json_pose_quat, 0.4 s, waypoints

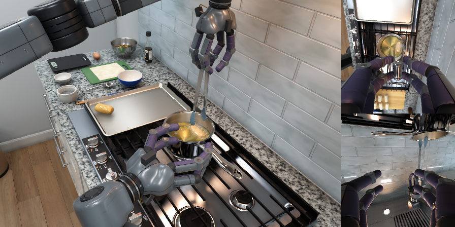R 584 126 283, 95 30 -2, -30 95 0, 83, tips 22 -51 176, 22 51 176, -22 51 176, -22 -51 176. L 786 325 368, 0 4 -100, 100 4 0, 19, tips 22 19 178, 22 -20 177, -22 -16 175, -22 17 174. Camera 266 -292 744, 43 69 -58, 86 -51 4
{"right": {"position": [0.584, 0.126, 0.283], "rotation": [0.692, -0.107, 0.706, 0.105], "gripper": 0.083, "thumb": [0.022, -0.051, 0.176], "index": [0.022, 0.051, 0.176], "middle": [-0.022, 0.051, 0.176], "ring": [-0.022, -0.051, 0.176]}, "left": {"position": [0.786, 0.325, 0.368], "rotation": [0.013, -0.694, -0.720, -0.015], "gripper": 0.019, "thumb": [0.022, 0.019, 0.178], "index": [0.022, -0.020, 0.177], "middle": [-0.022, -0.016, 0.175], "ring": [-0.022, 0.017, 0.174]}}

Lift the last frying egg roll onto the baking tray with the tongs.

{"right": {"gripper": 0.082}, "left": {"position": [0.791, 0.325, 0.319], "rotation": [0.014, -0.691, -0.723, -0.015], "gripper": 0.004, "thumb": [0.022, 0.012, 0.175], "index": [0.022, -0.009, 0.174]}}
